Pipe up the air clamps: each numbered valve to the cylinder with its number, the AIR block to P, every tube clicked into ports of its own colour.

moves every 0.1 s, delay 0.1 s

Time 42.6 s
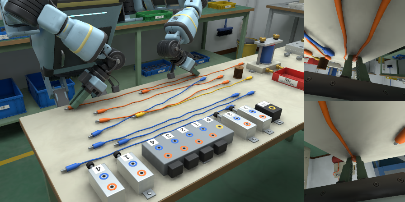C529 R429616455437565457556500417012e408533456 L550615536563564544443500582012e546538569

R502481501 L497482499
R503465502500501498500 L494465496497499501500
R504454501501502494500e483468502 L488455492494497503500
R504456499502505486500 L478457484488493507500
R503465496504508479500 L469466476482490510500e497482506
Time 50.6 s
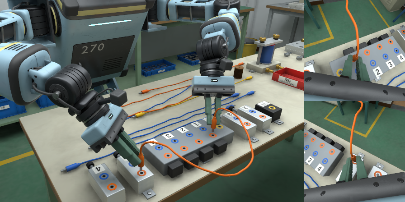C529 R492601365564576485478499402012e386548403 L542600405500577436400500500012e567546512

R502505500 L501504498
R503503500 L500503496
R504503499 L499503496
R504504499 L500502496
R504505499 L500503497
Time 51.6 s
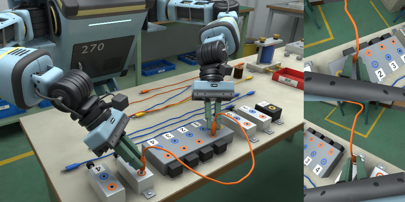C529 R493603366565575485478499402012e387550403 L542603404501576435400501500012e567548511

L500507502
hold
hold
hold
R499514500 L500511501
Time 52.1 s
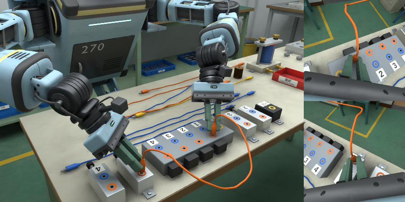C529 R493605366565575486478500402012e387551403 L542604404501575434400501500012e567549512

R499519500 L500517501
R499523500 L500521501
R499527500 L500524502
R498531500 L500527502e498506497
R498534500 L500529503
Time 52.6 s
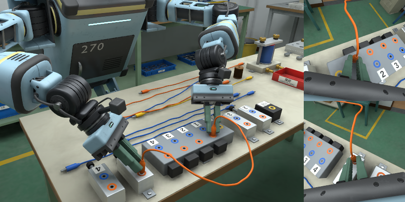C529 R493605366567573484478499402012e386552403 L542606404501574433400501500012e567551512

R498534500 L500530503
hold
hold
R498525499 L500528503
R499518499 L500522502
R500510499e507494499 L500514501
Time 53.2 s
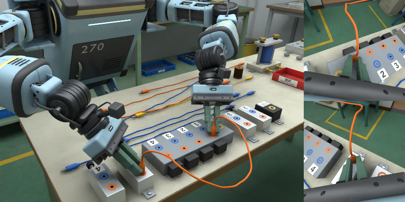C529 R493608366568572484478499402012e386554403 L542606404501573431400501500012e567550512

R500503499 L500507501
R501498499 L500501500
R501496499 L500500500
hold
hold
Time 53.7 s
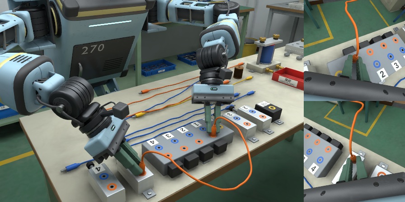C529 R492607366563576486479500402012e388551403 L542606404500576435400500500012e567549511

hold
R501497499499500500510 L500501501501500500510
R501498499
L500501500
R499501500 L500500500
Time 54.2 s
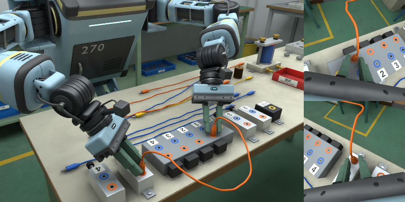C529 R493607366563576486479499402022e388551403 L542606404500577436400500500022e567549511

R494495502 L500495505
R489488503 L500487511
R485479505 L498479517
R482472509 L497473520e509481517
R481464515 L493466523e509477519
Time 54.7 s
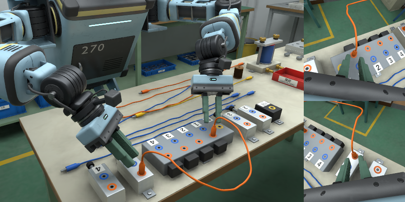C529 R488600367563576486478499402022e383549403 L542599409500577436400500500022e569546515

R482458523500499502500e478478506 L490461529502502499500e507475520
R483463535499494510500e487474506 L493464542509506496500e504486513
R483471546497490518500e498473504 L499471554516511492500e506472526
R485482549496488522500e508475502 L504483560520514490500e504469527
R487488548495486523500e517474501 L507487560521515489500e502475524
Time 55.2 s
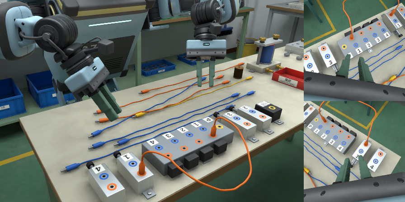C529 R478581385550586488489493401022e374537406 L539581432501586449401508512022e573533527

R488494546496486524500e523475501 L509493559522515489500
R488495545496486525500 L511494558522515489500
R488495545495486525500 L511494558522515489500
R489494544495486525500 L511493558522515489500
R488493544496486525500e538475507 L511492559523515489500
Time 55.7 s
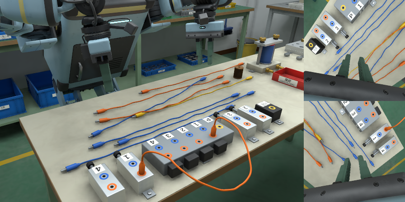C529 R470577410511598487520485403022e386524407 L543576464510598485411516544022e574523539

R488493543496487524500e540474511 L511492558523515489500
R488492543496487524500e542476513 L512492558522516488500e498489515
R489492542496487524500e544480515 L512491557522515489500e499490516
R490492539496487522500e542483516 L511491553521514490500e499493515
R491493534496489519500e537486517 L510492546519512491500
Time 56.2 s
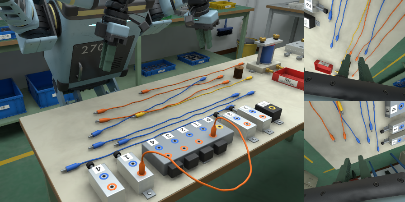C529 R464572433472593476549492413022e407511413 L549571495531593519431509572022e574518549

R493494525497492514500 L508494534514509493500
R495496517499495510500 L505495523510507495500
R498498508500497506500 L502498512
R500500502500499502500
L500500500
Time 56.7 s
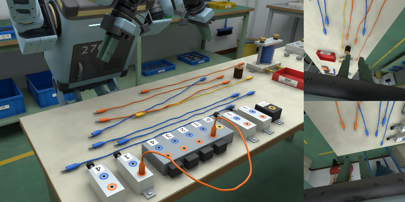C529 R461569443457585468559500420022e421506420 L552569509543585531441501581022e574517554

R500500500
hold
B499502500
B498506500
B497511500
B496516500
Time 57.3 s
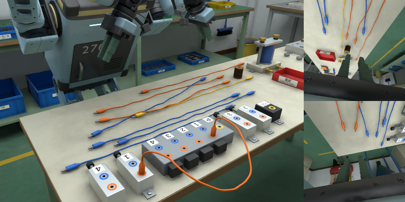C529 R462569444457585469559500419022e422506421 L552568510543585531441500581022e575517555

B495520500
B494523500
B493526500
B492529500
B491532500
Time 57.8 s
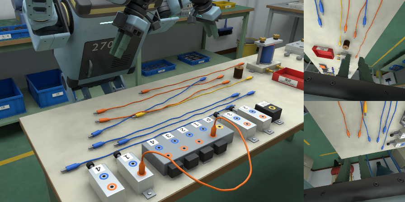C529 R470569454457585469559500419022e429506430 L561568520543585531441500581022e582517564

B491534500
B490536500
B490537500
B490537500
B490537500
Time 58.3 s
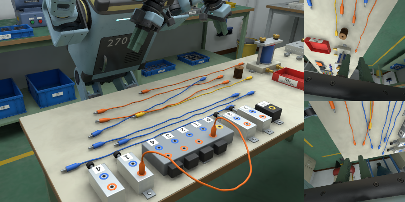C529 R483569470457585469559500419022e442506445 L574569536543585531441500581022e595517579

B490536499
B491535499
B491534500
B492531500
B492529500
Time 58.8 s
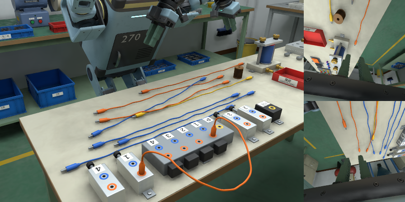C529 R496569485457585469559500419022e455506461 L587569551543585531441500581022e608517595

B493526500
B494522500
B495518500
B496514500
B497510500
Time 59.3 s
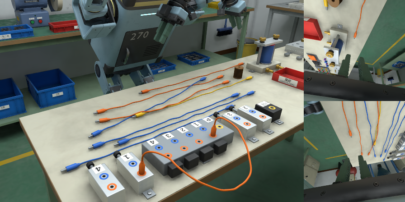C529 R505569495457585469559500419022e464506472 L595569561543585531441500581022e617517605

B499506500
hold
hold
hold
hold
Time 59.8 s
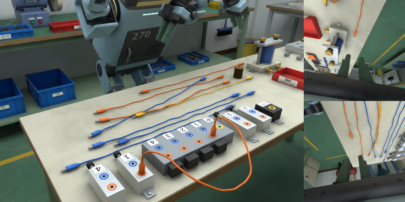C529 R506569497457585469559500419022e466506474 L597569563543585531441500581022e619517608

hold
hold
hold
R499507499499500502500 L501507500502500498500
R497517499497500505500 L503517501503500495500
R495531498494501509500 L505531501506499491500
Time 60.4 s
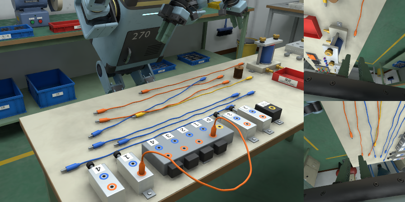C529 R506570497456584468559500419022e466507474 L597570563544584532441500581022e619517607

R493543497491501512500 L506543502509499488500e499511465
R492551496491501513500e538516511 L507550502510499488500e493507458
R492552496492501512500e538516514 L507552502509499489500e493513457
R493548497494500508500e530523508 L506548503506500492500
R495542498e519527501 L504542503503500496500
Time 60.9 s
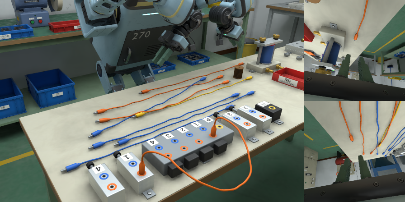C529 R502594495439567458557500418022e484516478 L600593563558568545439500579022e618523588

R497531498499500501500e510520498 L502531502
R499521499 L501520501
R500510500 L500509500
L500503500
R500500500
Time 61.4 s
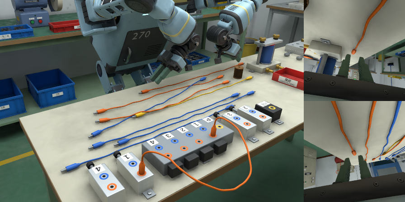C529 R500609494437564456558500418022e490526478 L601608564561564547439500579022e618532581

hold
R499500500 L501500501
R495501497 L504502503500501500500
R491504494 L508504506
R485507490 L514506510499502500500
R481509487501500499500 L519508513499502500500
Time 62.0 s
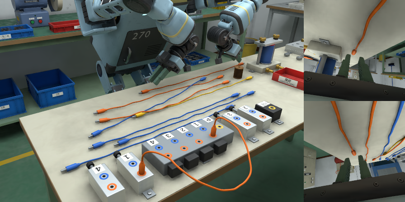C529 R498610493437564456558500418022e489526477 L603609566561564546440500580022e619533583

R484510490 L515510511
R490511494 L509511507500501500500
R495511496 L505511503
R497509498 L503510502
R499505499
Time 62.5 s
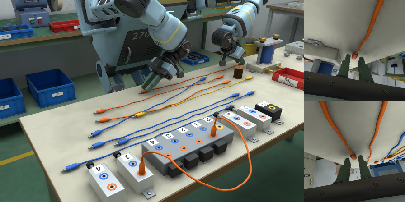C529 R491615488438565456558500418022e484529472 L610614571562565544442500581022e622536590

L500502500
R500500500
hold
R500500500500500500478 L500501500500500500479
hold
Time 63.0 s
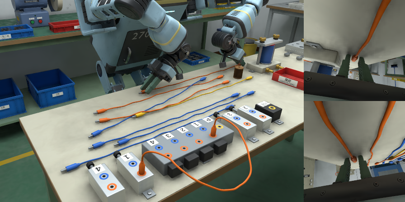C529 R491617488438565456558500418019e484530472 L610616571563564544442501581022e622536590

hold
hold
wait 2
R501492501 L499493501
R502481501e497484504 L498483500
R503465502 L497466498e497477508
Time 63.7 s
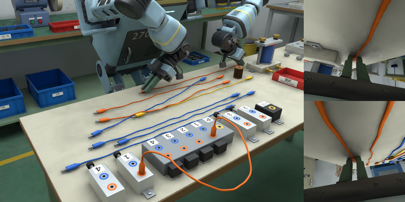C529 R491616488438565456558500418012e483529472 L610615571563564544442501581012e622536590

R504452503500501499500 L495452495
R506444501500502496500 L492443489497498502500
R507446499501504492500 L488445484492496505500
R509458495502508484500 L483458476486493508500
R510473491503510478500 L480473468482490511500e495484508
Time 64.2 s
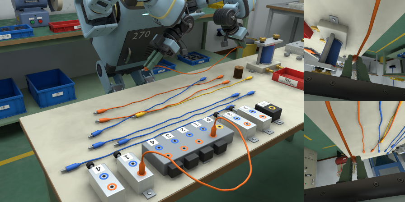C529 R494590488441570459555497417012e473511474 L606589566559570541440503580012e620521598

R510482488503511476500 L479481464480489512500e496488505
R510485488503512476500e454505486 L479484464479490513500e498493505
R511485488503511475500e454514484 L479485464478490513500
R510486488503511475500e456519486 L479485464479490513500e502504503
R510485488503511476500e459520489 L479484464479490512500e504510501
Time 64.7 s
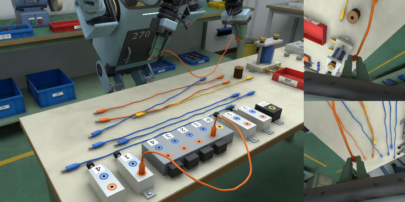C529 R500579483471592473531483407012e447509468 L595578548534592519424515563012e618516601

R511484487503511476500e462522491 L480485464479490512500e505513500
R512484487503511476500 L480484464479490513500e505512499
R511483487504511476500e465519497 L480483464479490513500e504508499
R511483487504511475500e467524497 L480482464479490513500
R511483487503512475500 L480481464479490513500
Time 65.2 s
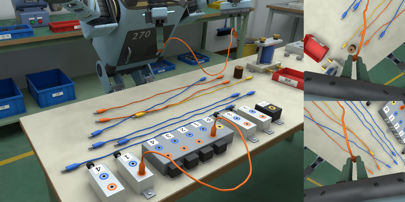C529 R506570476511598482502481402012e426520463 L584569528511598484410517540012e620521601

R511481487503511475500 L481481464479490513500
R510481487503511476500 L482482466479490512500
R509483488503510479500 L483483470482491511500
R508486490502508482500 L485485474485493509500e499499496
R506488492502506486500 L489488479487494507500
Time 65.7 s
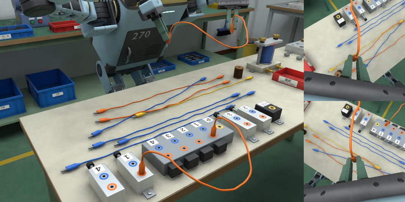C529 R512560469549585481474493404012e411529464 L574558509497586449402506517012e620523599

R504491494501504489500 L492491485490496506500
R503495496500503494500 L496495492495498503500
R501499499500501498500
hold
hold
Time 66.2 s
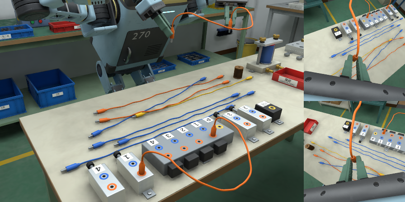C529 R514556466561576478467500406012e406532466 L570554502494577437400500510012e620523597

R500500500
hold
hold
hold
B502497500
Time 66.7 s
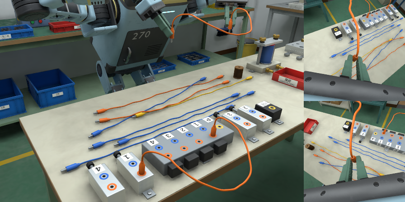C529 R514556466561576478467500406012e406532466 L570554502494577437401500510012e620523597

B507491500
B512483500
L499501497500500500500 B517476500
B521472500
B523470499
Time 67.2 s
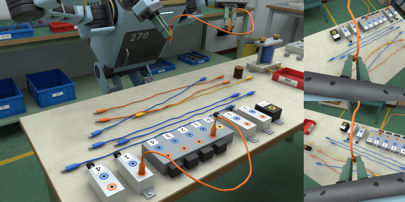C529 R511556458561576478467500406012e403532458 L568554494494577436401500510012e617523590

B523469499
B521472500
B518476500
B514482500
B508490500
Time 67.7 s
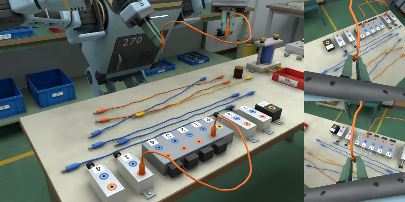C529 R504556439561576479467500406012e397532439 L561555475494577437401500510012e611523571

hold
hold
hold
hold
hold
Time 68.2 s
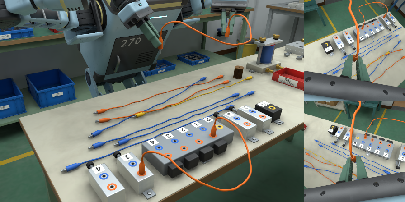C529 R504556437561576478467500406012e396532436 L561554472494577436401500510012e610523568

hold
hold
hold
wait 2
R504504495 L504504495
R508510487 L508510487
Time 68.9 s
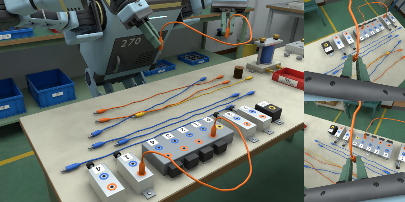C529 R504556436561576478467500406012e396532436 L561554472494577436401500510012e610523568

R515519476 L515519475
R522526466 L522526465
R527531459e521510490 L526532458e499517478
R528534456500501499500e524511490 L529534455499500500500e497517476
R528535455e527512490 L529535455e495520472
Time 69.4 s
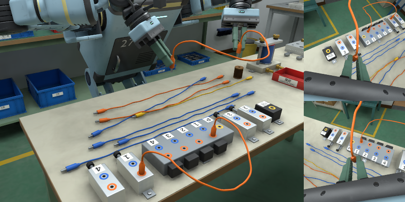C529 R513567422561576479467500406012e403536432 L570566457493577437401500510012e611529559

R528535455 L529535455e494523472
R526536459499501500500 L527536458e492521472
R522537465 L523537465
R514536478 L514537477499500499500
R507534490 L506534489
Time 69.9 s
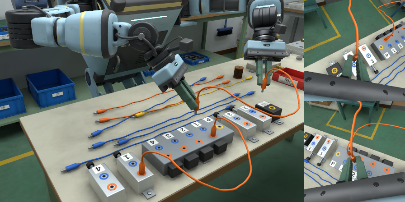C529 R528587400561576478466500406012e419544428 L585586435493577437401499511012e607541544

R503528496 L502527497
R501520499 L501520500
R500511500 L500510500
L500504500
hold
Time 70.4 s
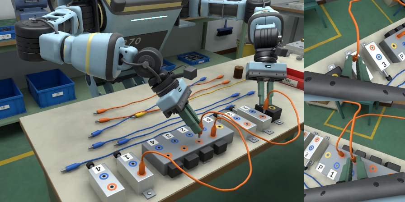C529 R530601397561576477466500406012e421550427 L587599432493577436401500511012e606549542

hold
hold
hold
hold
hold
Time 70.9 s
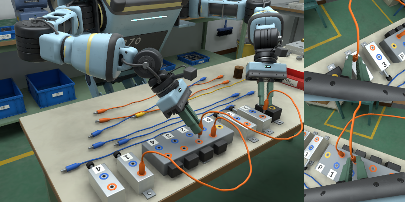C529 R530601397561576477466500406012e421550427 L587599432493577436401500511012e606549542

hold
hold
hold
hold
R497503500 L498502500
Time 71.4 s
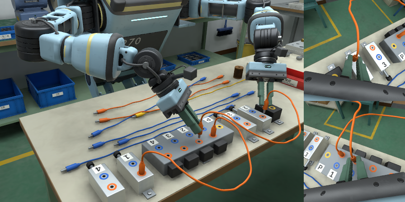C529 R530601397561576477466500406012e421550427 L587599432493577436401500511012e606549542

R495506500 L497504500
R497506499 L497505499
R501504499 L498504498e498498496
R504503499 L500504497
R504503499 L500503496
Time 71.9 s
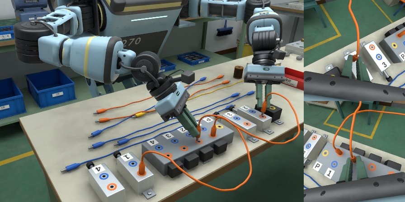C529 R529603397561576478466500406012e421552427 L585601431493577436401500511012e606549541

R504502499 L500503496
R503503499 L500503497
R501504499 L500504499
R500504500 L500504501
R499507500 L500507501
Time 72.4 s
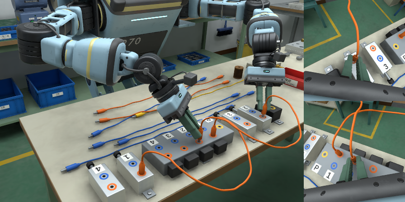C529 R530604396561576477466500406012e422552427 L586602430494577436401500511012e605550540

R498510500 L500510502
R498510500 L500510502
hold
hold
R499511500 L500514501
R499516500e502502500 L500519501
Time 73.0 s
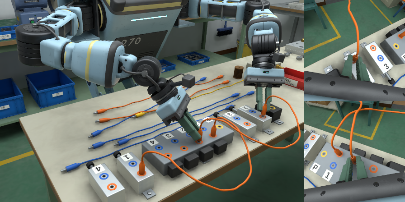C529 R530605396562575477466499406012e421553427 L586603430494575435401501511012e605550540

R499520500e502503500 L500521501
R499524500e503506500 L500525502
R498528500e503508500 L500530502
R498529501503500504500 L500533502
R498530501 L500533502
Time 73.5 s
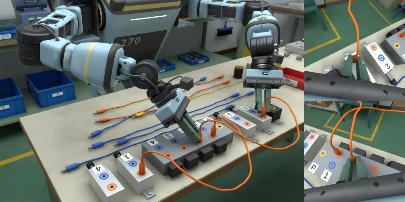C529 R530607396564573476466499406012e421554427 L586604430494573432401501510012e606552541

L500533502
hold
R498528501 L500528502
R498521500 L500521502
R499514500 L500513501
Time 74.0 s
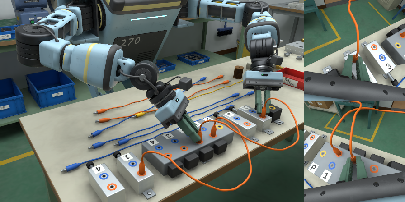C529 R530607396565572475466499406012e421555427 L586605430494573432401501510012e606553541

R499507500 L500506500
R500501500 L500501500
R500500500 L500499500
R500499500
L500499500501500500500
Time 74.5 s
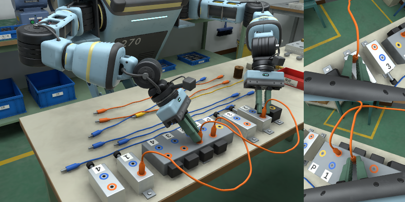C529 R530607396561576477466500406012e422554427 L586605430493576436401500511012e605552540

hold
hold
R500501500500500500511 L500500500500500500510
L500501500
hold
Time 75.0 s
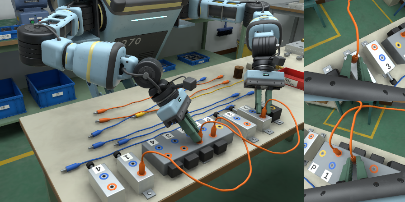C529 R530607396561576477466500406019e422553427 L586605430493576436401500511021e605552540

R499501501 L500501501
R495496502 L500495506e503494505
R490488504 L501488511e506489511
R485480507 L501481516
R483474510 L499476519
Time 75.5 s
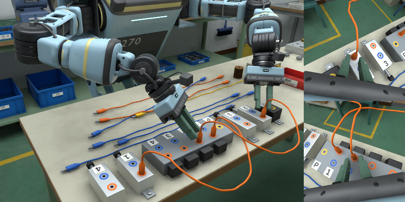C529 R527603397561576477466500406023e420552427 L586602433493577436401500511022e606549542

R482466514e480483504 L494468522
R481460520500499502500e481478505 L489463525502501499500
R476463526500496510500 L485466533508506495500
R472469529501492517500 L483471540515510491500
R471480528501490521500 L485481542519512489500e496470505
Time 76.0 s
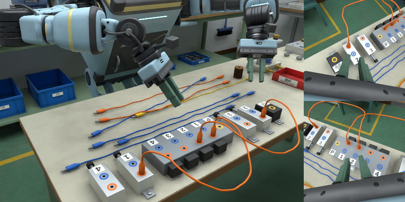C529 R515584408554581480469496405023e409543430 L580584448494582443401504516022e610539552

R472488525500489523500 L487488541520514488500
R473493524501489525500 L489492540521514487500
R474494522501489525500e514482500 L490494539521514487500
R473494521501489525500e515481501 L490494539521514488500
R472494521500489525500e516483501 L490493539521515488500
